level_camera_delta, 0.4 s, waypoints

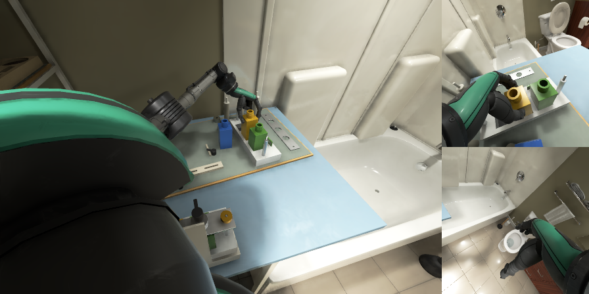R 584 46 -138, 0 100 0, 76 0 65, 96, tips 15 -12 123, 21 106 124, 4 106 125, -13 107 122, -28 104 102. L 110 423 617, 14 91 -38, -95 1 -32, 46, tips 15 -15 124, 23 -77 125, 7 -77 125, -10 -42 56, -22 -42 51. Base. Head 50 42. Camera 558, -2 69 73, 100 2 0

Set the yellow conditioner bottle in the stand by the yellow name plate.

R500500500 L503511498500500501485t502483498i499509499m500509498r500500500l501500501 B500500500 E499499
